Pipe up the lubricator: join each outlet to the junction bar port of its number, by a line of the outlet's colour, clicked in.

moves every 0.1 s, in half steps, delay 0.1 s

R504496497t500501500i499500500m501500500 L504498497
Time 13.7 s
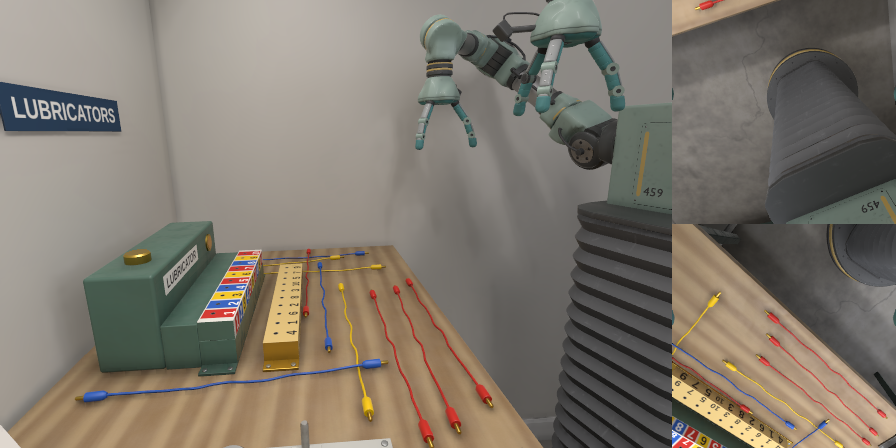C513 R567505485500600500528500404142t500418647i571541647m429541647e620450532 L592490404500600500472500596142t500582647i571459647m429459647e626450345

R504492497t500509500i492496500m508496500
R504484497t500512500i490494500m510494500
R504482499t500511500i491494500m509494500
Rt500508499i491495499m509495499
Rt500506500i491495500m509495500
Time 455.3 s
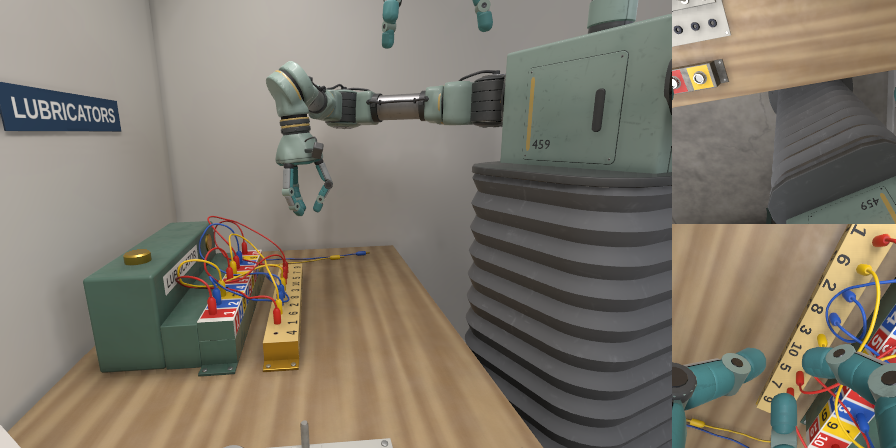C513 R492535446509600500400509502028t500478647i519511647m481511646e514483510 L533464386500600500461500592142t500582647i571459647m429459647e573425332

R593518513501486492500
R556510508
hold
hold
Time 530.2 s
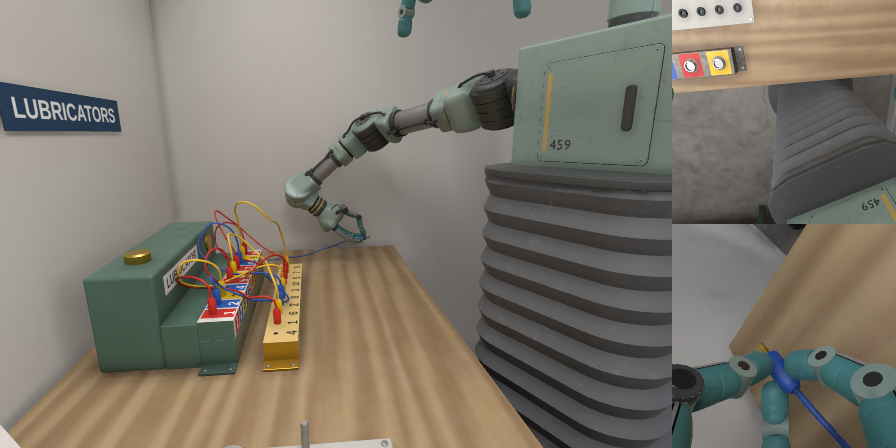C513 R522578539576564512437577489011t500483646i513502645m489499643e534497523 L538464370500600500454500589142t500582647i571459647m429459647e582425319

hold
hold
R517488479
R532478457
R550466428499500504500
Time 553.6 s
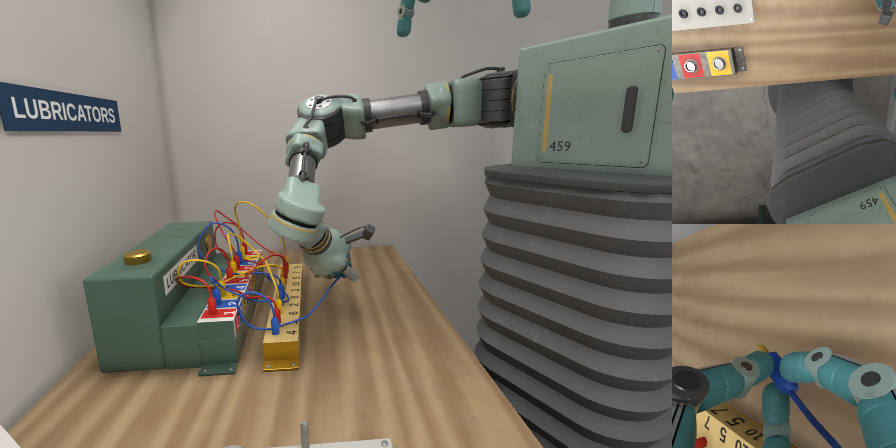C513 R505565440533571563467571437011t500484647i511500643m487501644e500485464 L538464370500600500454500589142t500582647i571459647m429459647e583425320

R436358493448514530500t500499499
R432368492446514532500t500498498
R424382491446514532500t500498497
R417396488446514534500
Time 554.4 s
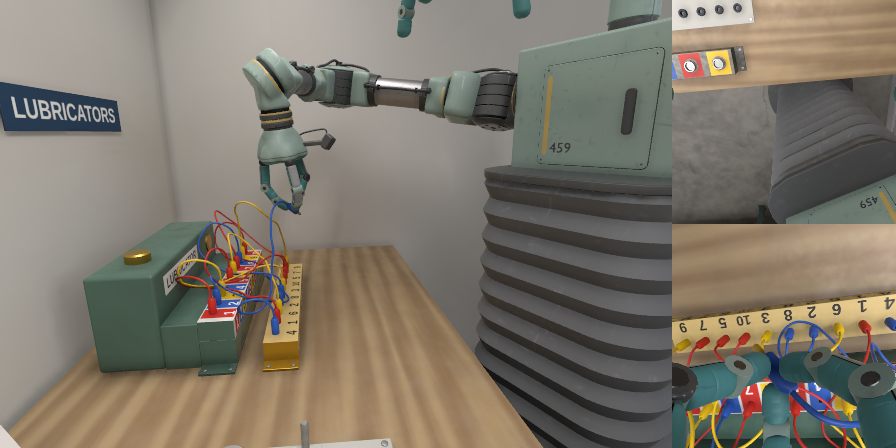C513 R479530436506599509440511420012t500482645i511499643m487501644e510471492 L538464370500600500454500589142t500582647i571459647m429459647e583425319

R383496485449514540500
R386528482451514541500
R405568485453514541500
R432600490458514542500
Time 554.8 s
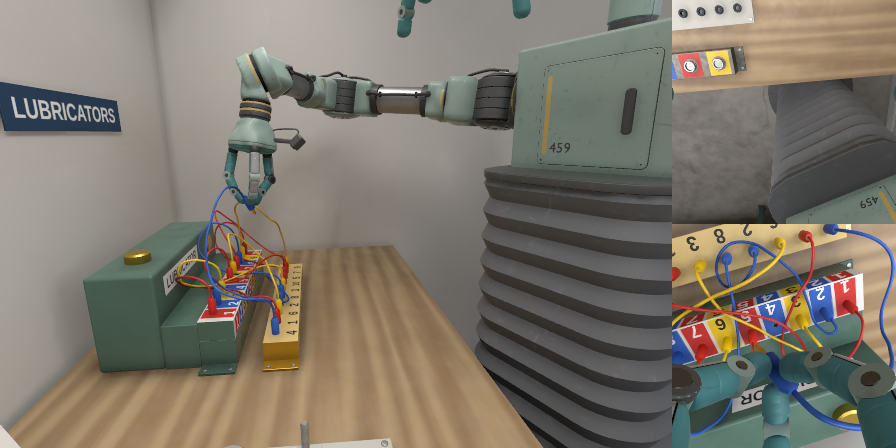C513 R459528433483597481435474428012t500482646i511499643m487501644e512478499 L538464370500600500454500589142t500582647i571459647m429459647e583425319

R463614495463512538500
R489610495470508533500
R504594497477506524500
R510580497484504516500
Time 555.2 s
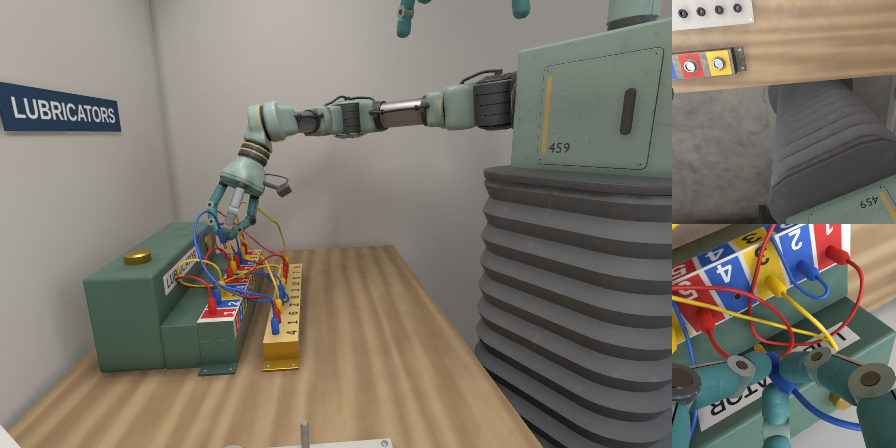C513 R448547432458583462440444443012t500482646i511499643m487501644e519493508 L538464370500600500454500589142t500582647i571459647m429459647e583425319

R510560497
R508544497
R506524497
R506510499498500500500
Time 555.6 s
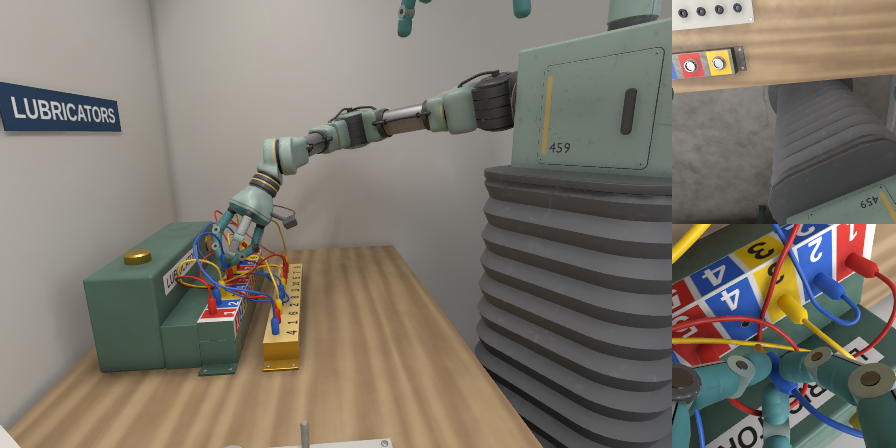C513 R448556431453578459443438446012t500482646i511499643m487501644e520496509 L538464370500600500454500589142t500582647i571459647m429459647e583425319

hold
hold
hold
hold
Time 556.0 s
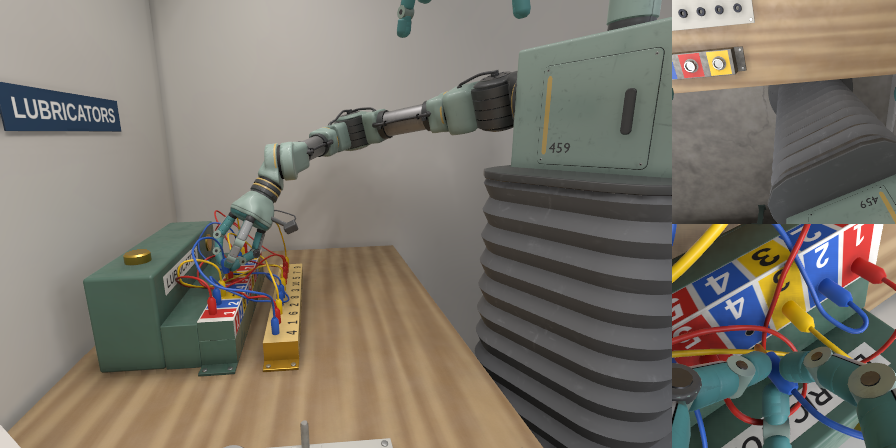C513 R449558431453578458443437447012t500482646i511499643m487501644e520497509 L538464370500600500454500589142t500582647i571459647m429459647e583425319

hold
R506510499493500507500
R510520501488500512500
R508524503488500512500
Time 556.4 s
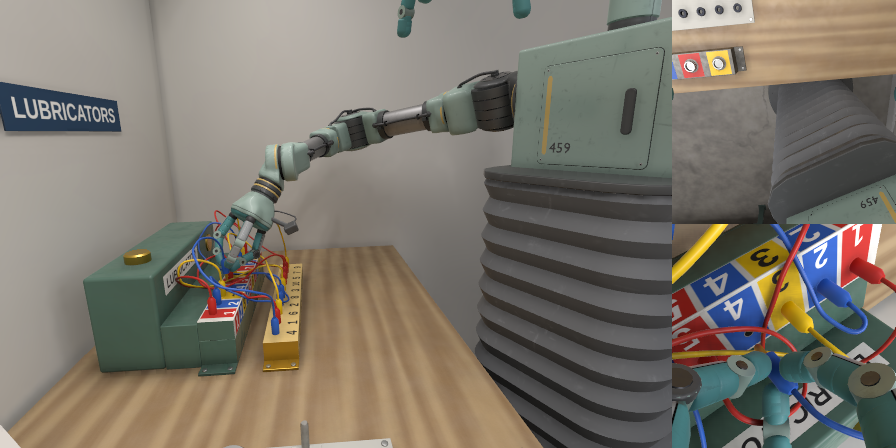C513 R449559431452576457444435448012t500482646i511499643m487501644e520497509 L538464370500600500454500589142t500582647i571459647m429459647e583425319

R504518501
R498510500
R498508498
R498506498
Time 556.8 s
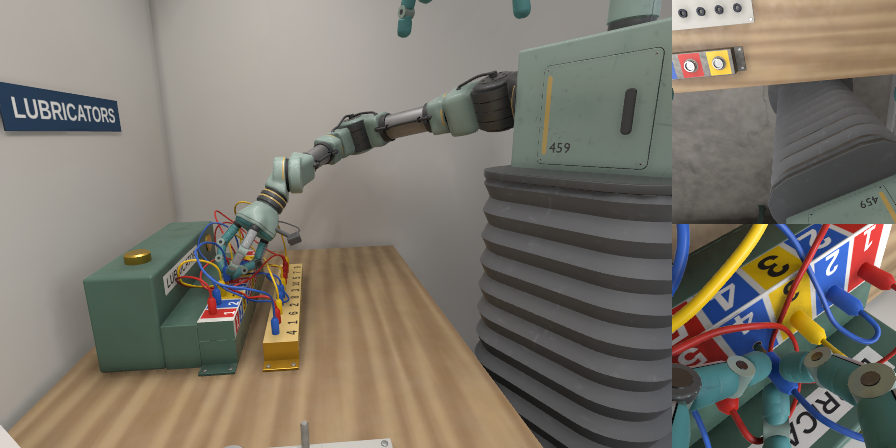C513 R449562431449572453447431451012t500482646i511499643m487501644e522499511 L538464370500600500454500589142t500582647i571459647m429459647e583425319

R502504498
hold
hold
hold
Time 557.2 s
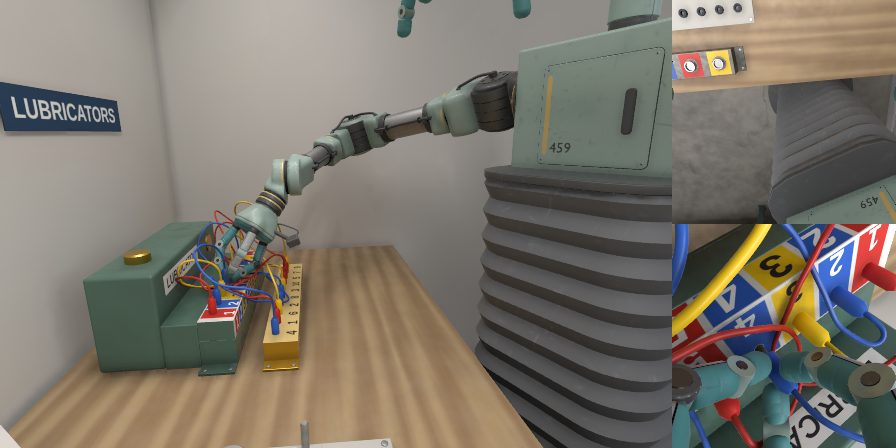C513 R449563431449572454447431451012t500482646i511500643m487501644e522500511 L538464370500600500454500589142t500582647i571459647m429459647e583425319

R504502499
R504506499
R504510499
R504510501
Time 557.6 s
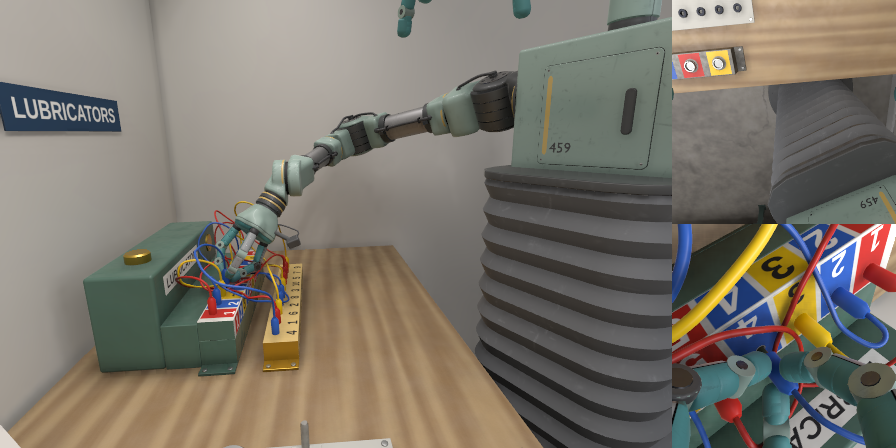C513 R449564431449572453447431451012t500482646i511500643m487501644e522500511 L538464370500600500454500589142t500582647i571459647m429459647e583425319

R502510502
R502510502
hold
hold
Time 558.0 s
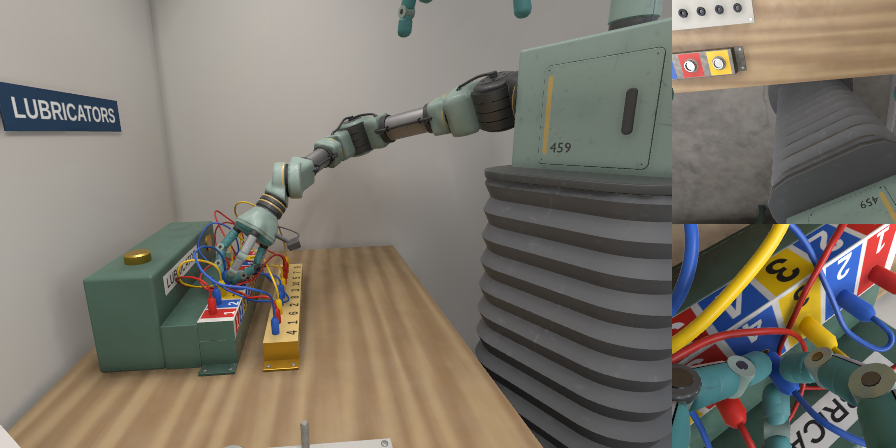C513 R449565431449572453447431451012t500482646i511500643m487501644e522501510 L538464370500600500454500589142t500582647i571459647m429459647e583425319

hold
R502500500505500495500t500498501i503507502m498506501
R502498498511500490500t500497501i510510504m493509503
R499494496519500481500t500498501i510511505m492510503
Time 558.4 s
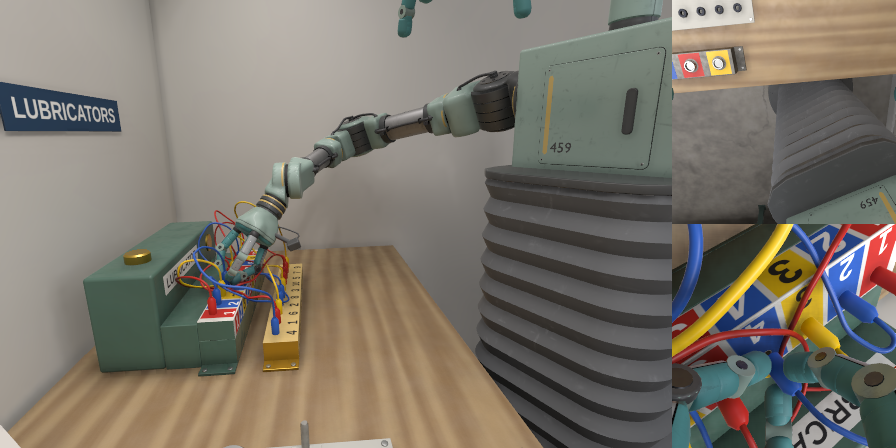C513 R449566432450574455446433450017t500481646i514505645m486506645e521500510 L538464370500600500454500589142t500582647i571459647m429459647e583425319

R497490492527500474500i508510503m493509502
R497488492535500465500i500503501
R499486492540500458500i497499499
R499484492544500453500i497497499m499501500
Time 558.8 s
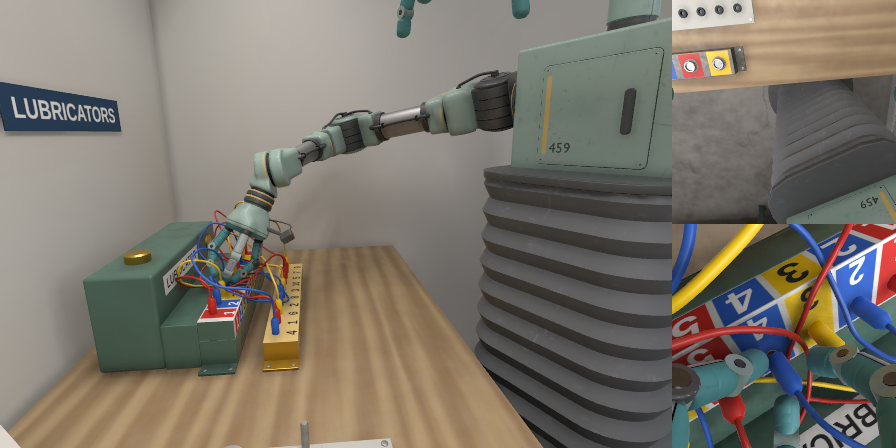C513 R448565431466589469435454440029t500480647i519512648m480514647e514497501 L538464370500600500454500589142t500582647i571459647m429459647e583425319

R497480492546500453500m500499500
R495478493548500453500m501498500
R495476493544500455500m502498500
R497480492532500469500m502498500
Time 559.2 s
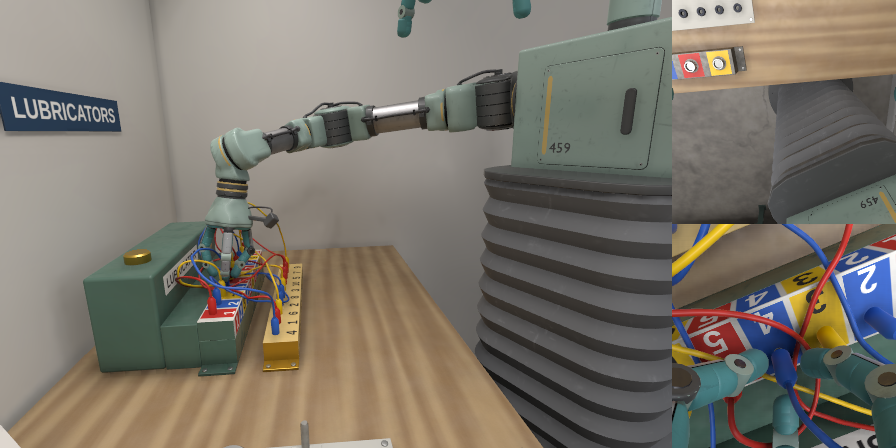C513 R448563431489599490427486433027t500480647i518510647m480513647e507494487 L538464370500600500454500589142t500582647i571459647m429459647e583425319

R501486496i499500500
Rm501498500
R504496501502500500500
hold
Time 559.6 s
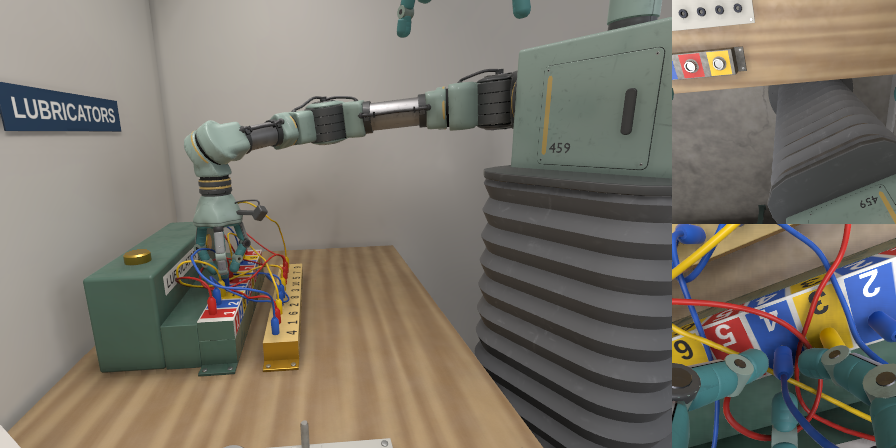C513 R447561431500600500427500432024t500480647i517509647m482510647e502491475 L538464370500600500454500589142t500582647i571459647m429459647e583425319

hold
R504498499
hold
Ri499501500
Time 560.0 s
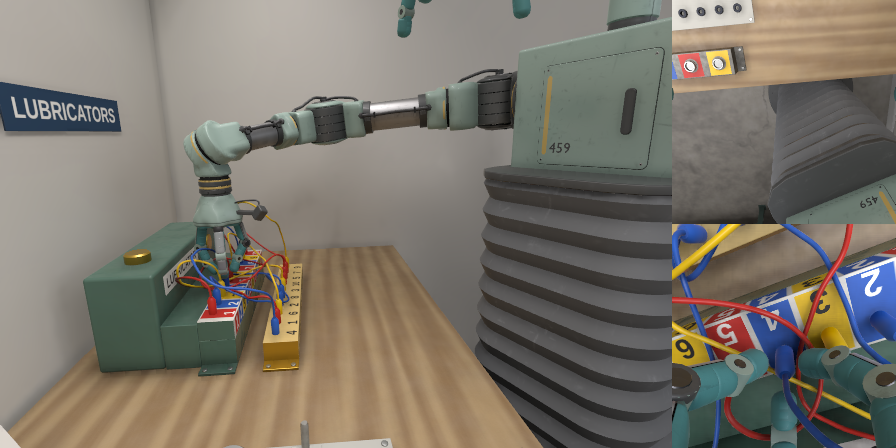C513 R447561431500600501427501432024t500480647i517509647m482510647e502491474 L538464370500600500454500589142t500582647i571459647m429459647e583425319

Ri499501499
hold
hold
R504496501i501501500
hold
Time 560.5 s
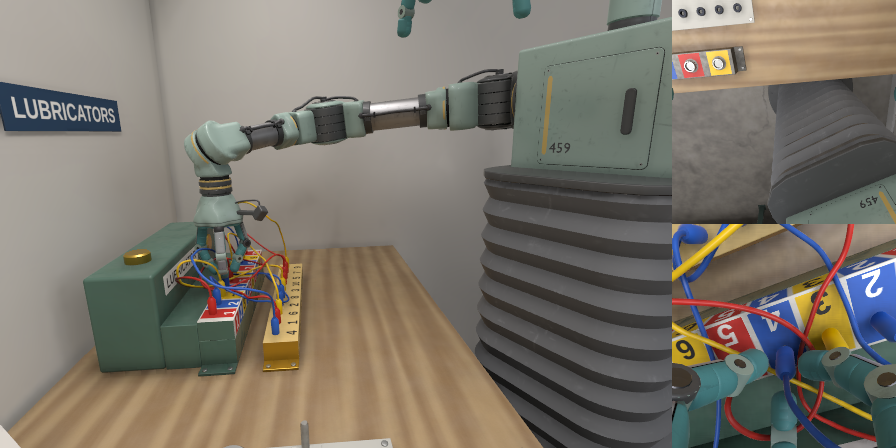C513 R448561431500600501427501432025t500480647i517510646m482510647e502492474 L538464370500600500454500589142t500582647i571459647m429459647e583425319

hold
Ri500501501
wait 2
R504496497t500506500i496497500m505497500
R503494495i495497500
Rt500506500i495497500m506497500
Rt500506499i495497499m506497499
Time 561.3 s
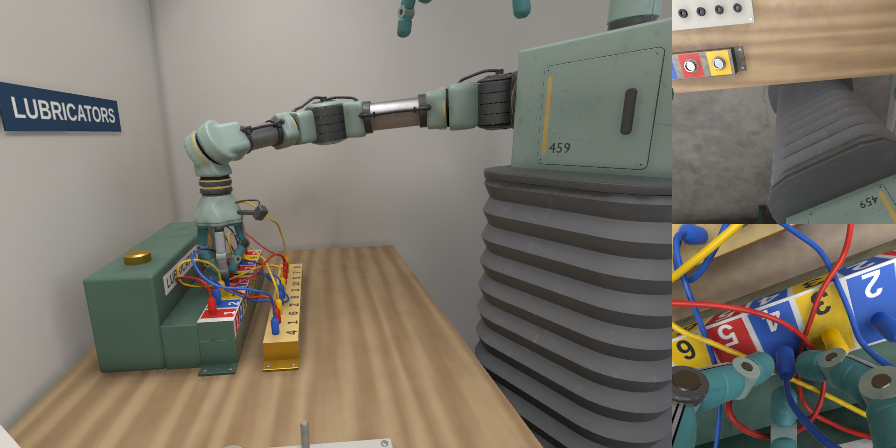C513 R448561431500600501427501432016t500485647i514508647m486508647e502491474 L538464370500600500454500589142t500582647i571459647m429459647e583425319

Rt500506499i495497499m506497499
Rt500505500i495497500m505497500
Rt500504500i496498500m505497500
Rt500499500i496498500m500500499
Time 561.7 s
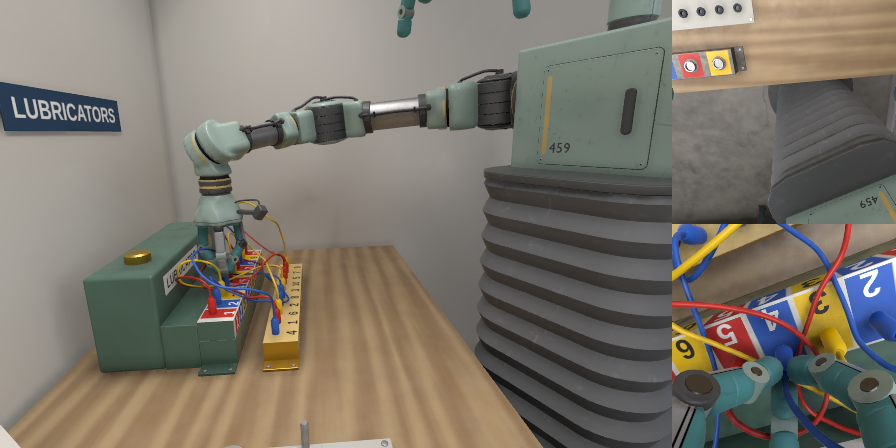C513 R447561430500600501427500432004t500491647i509505647m491505648e502491474 L538464370500600500454500589142t500582647i571459647m429459647e583425319

R504500501t500507496i492495495m509494494
R503502504i492495495
R503508504
R503516504m509495496
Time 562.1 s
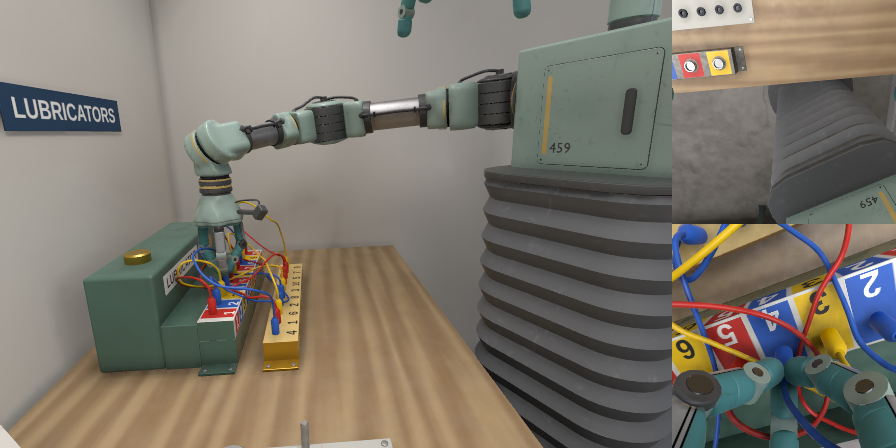C513 R447561431500600501427500432002t500491646i508504646m492505647e502491474 L538464370500600500454500589142t500582647i571459647m429459647e583425319

R504524501
R504530501
R504530501
R504532501
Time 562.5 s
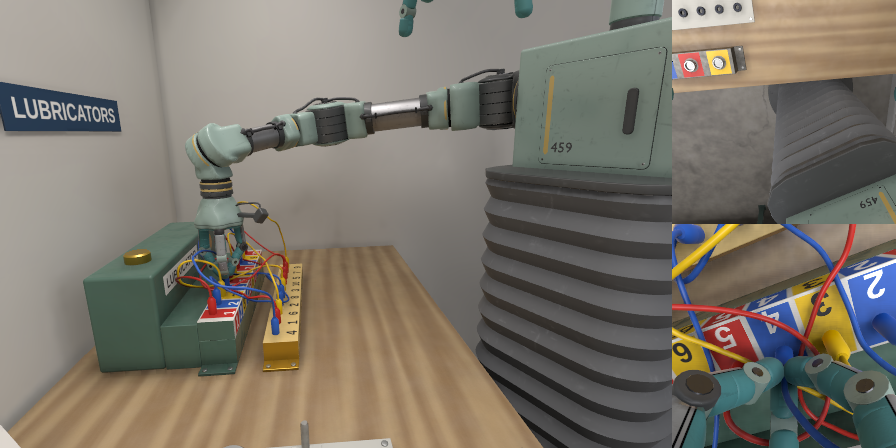C513 R447563431499600500427500432002t500491646i508504646m492504646e502493474 L539464370500600500454500589142t500582647i571459647m429459647e583425320

R502534502t500507498
R502530502
R502520502
R502510502
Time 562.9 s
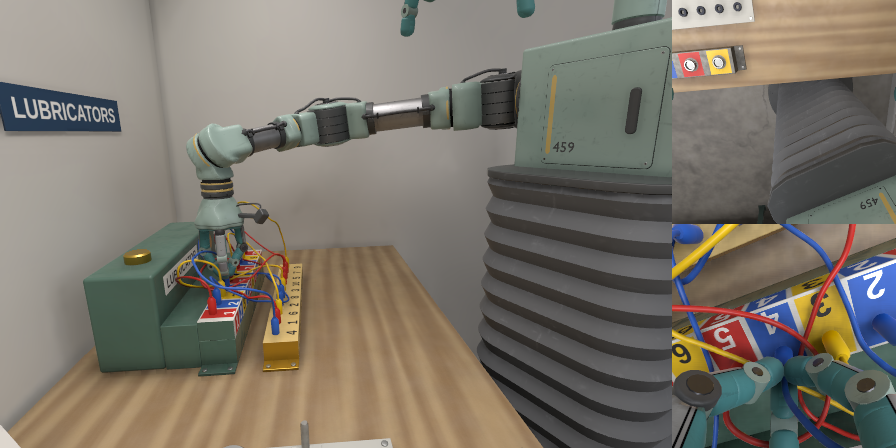C513 R448563431499600500426499432002t500491647i508504646m493504646e502493473 L539464370500600500454500589142t500582647i571459647m429459647e582425320

R502502502
R502496502
R504496501
R504496501
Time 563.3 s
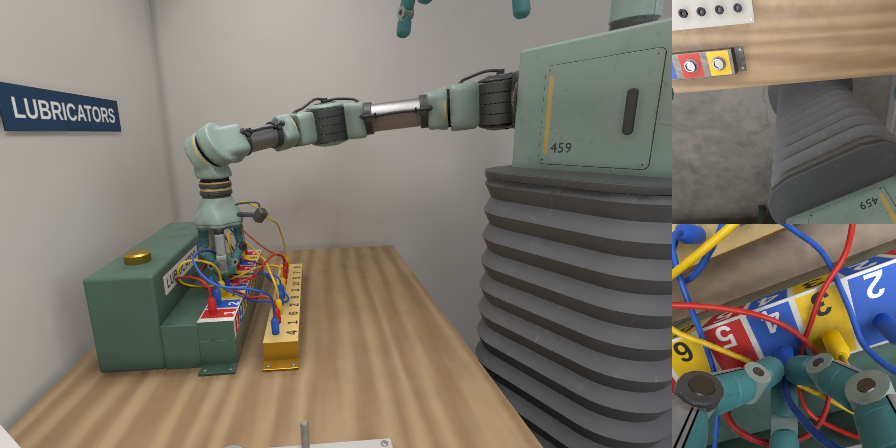C513 R447562431500600501427501432002t500491647i509504646m493504647e502492474 L537464370500600500454500589142t500582647i571459647m429459647e583425320

hold
hold
hold
hold
Rt500502498i496498498m503498497
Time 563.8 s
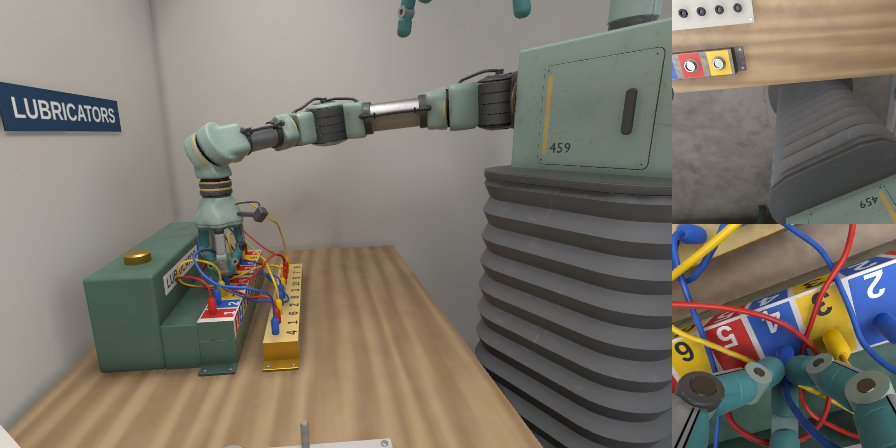C513 R447562431500600501427501432002t500491647i509505647m493505647e502492474 L538464370500600500454500589142t500582647i571459647m429459647e583425319

Rt500493499i504503499m495502499
Rt500487500i510506500m489506500
Rt500487500i511506500m488506500
Rt500492500i508505501m491505501
Rt500498500
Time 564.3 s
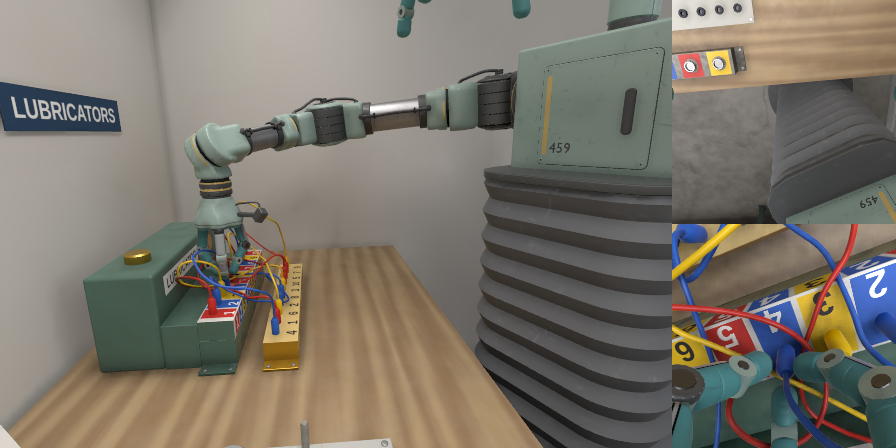C513 R447562431500600501427501432024t500479647i517509646m483510646e502492474 L538464370500600500454500589142t500582647i571459647m429459647e583425319

hold
hold
R504494497i502502501
R504490497
R504472499
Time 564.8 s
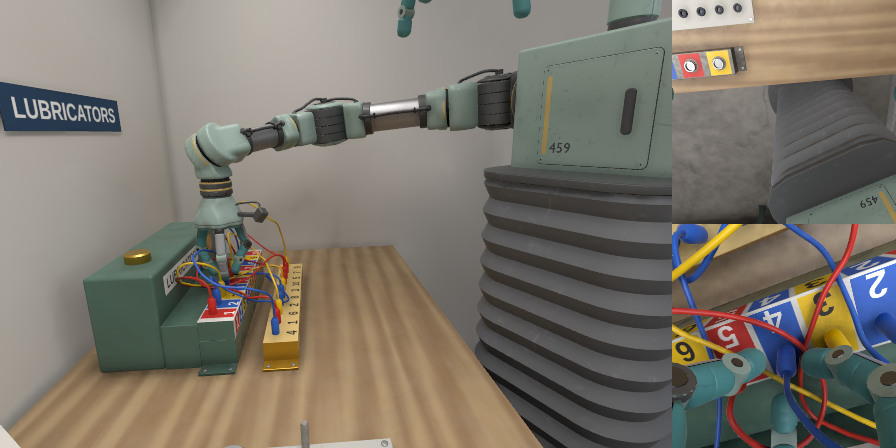C513 R447562431500600501427501432028t500478647i519511647m481511647e502492474 L538464370500600500454500589142t500582647i571459647m429459647e583425319

R504450499e495472493
R502416500
R504390499i500500499
R512366498500502500500m501500500
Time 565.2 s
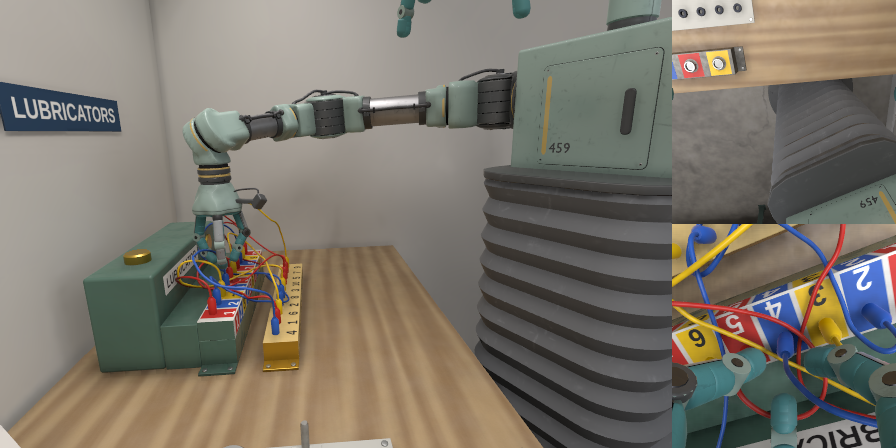C513 R447551431500600501427500432029t500478647i520512647m480511647e502485475 L538464370500600500454500589142t500582647i571459647m429459647e583425319

R526358500500506500500i499499500
R561374503500512500500
R600406508500518500500
R635450511500522500500
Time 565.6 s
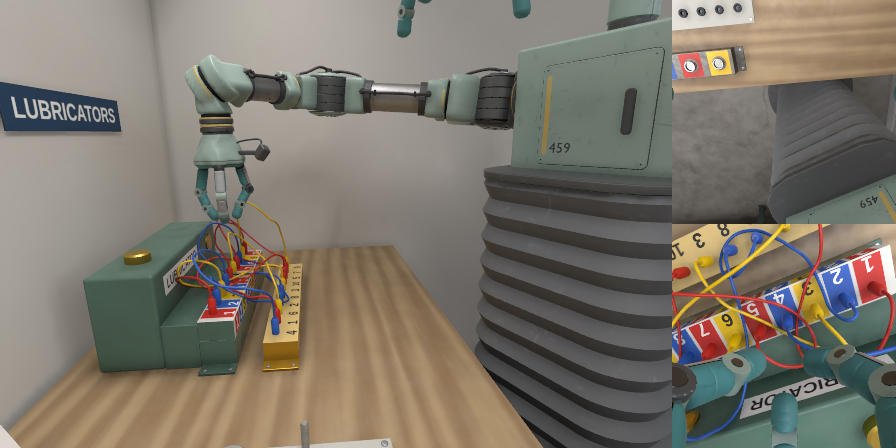C513 R453532431499600500424500435028t500478647i519511647m481511647e504476478 L538464370500600500454500589142t500582647i571459647m429459647e583425319

R653482512500526498500
R659502511500526498500
R657510510500524498500
R637510509502518498500
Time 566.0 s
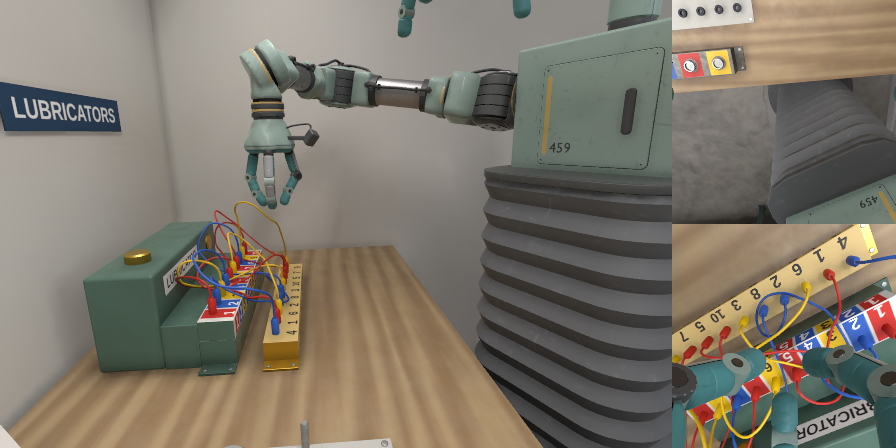C513 R477528432499600500415499447028t500478647i519511647m481511647e510471493 L538464370500600500454500589142t500582647i571459647m429459647e583425319

R612508506502514498500
R571504504
R536502501500504498500
R512500500
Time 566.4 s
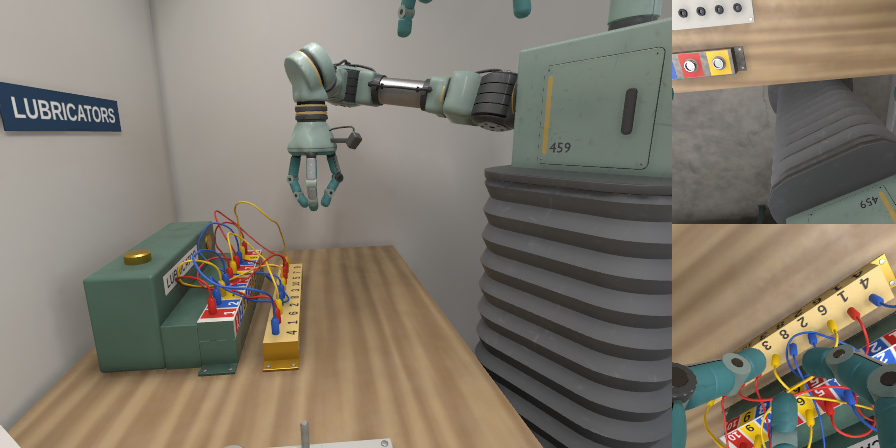C513 R494530433499600501412500453028t500478647i519511647m481511647e514470500 L538464370500600500454500589142t500582647i571459647m429459647e583425319

hold
hold
hold
hold
R504496497
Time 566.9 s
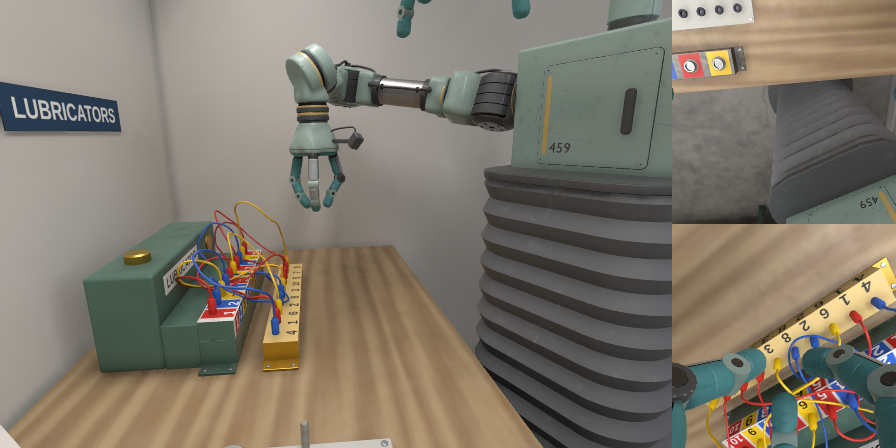C513 R495530433500600501411500453028t500478647i519511647m481511647e514470500 L538464370500600500454500589142t500582647i571459647m429459647e583425319

hold
hold
R504496497
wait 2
R520506511499496504500t500492500i507504500m493504500
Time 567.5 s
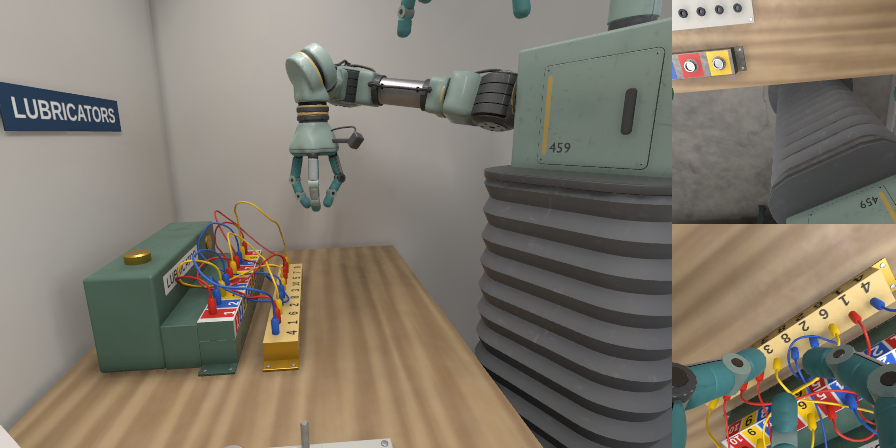C513 R495530433500600501412501453028t500478647i519511647m481511647e514470500 L538464370500600500454500589142t500582647i571459647m429459647e583425319

R534516525495490509500t500484500i514508500m486508500
R548526540492484513500t500477500i520511500m479511500
R553532547490478516500t500474500i523513500m477513500
R551536547488476516500t500474500i524514500m476514500
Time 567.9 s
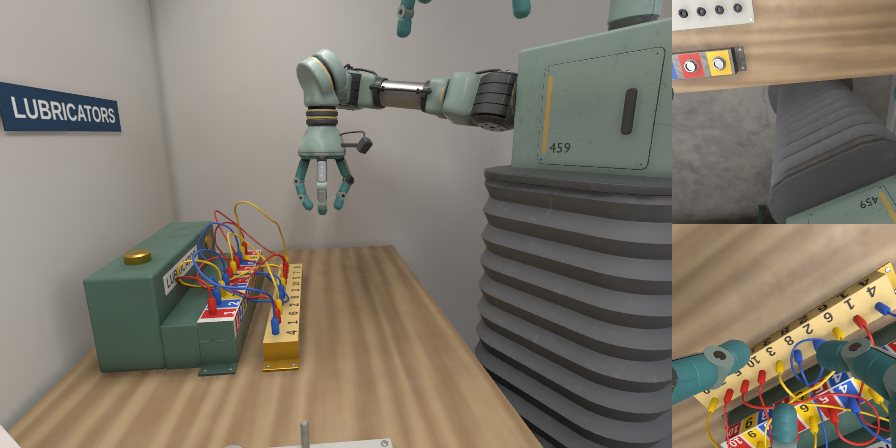C513 R499532436496600499414496449056t500463647i531518647m469518647e517472505 L538464370500600500454500589142t500582647i571459647m429459647e583425319

R549542547486474518500t500474499i524514499m476514499
R541546545484474518500t500474499i524514499m476514499
R535552545484472518500t500481500i518511499m482511499
R529556544484472516500t500490500
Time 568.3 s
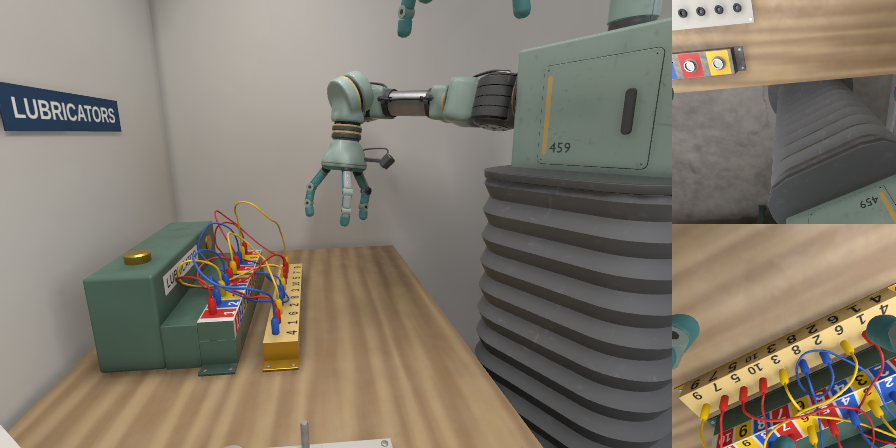C513 R507540444487599490423483438124t500429647i560535647m440535647e527480518 L538464370500600500454500589142t500582647i571459647m429459647e583425319

R522558543484472516500t500496500m496502500
R518560540484476514500i501500500
R514558538486478512500
R511550533487484510500
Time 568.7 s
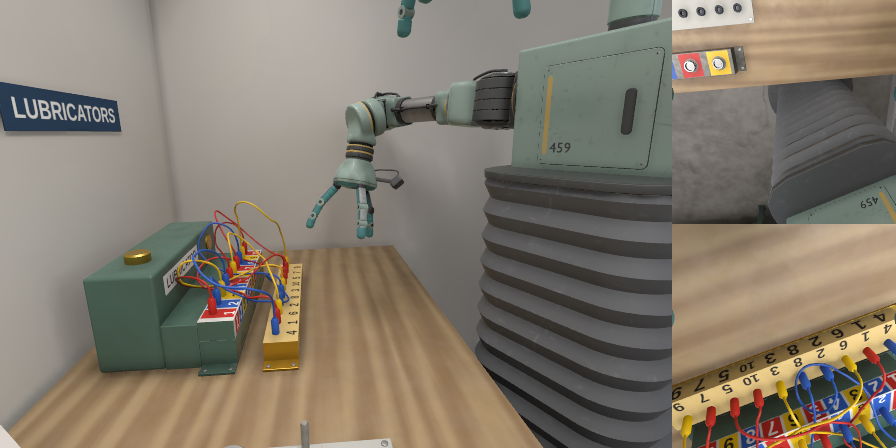C513 R510550451480595478436470429142t500418647i571541647m429541647e542486530 L538464370500600500454500589142t500582647i571459647m429459647e583425319

R508540525491488507500
R504524514
R503510506
hold
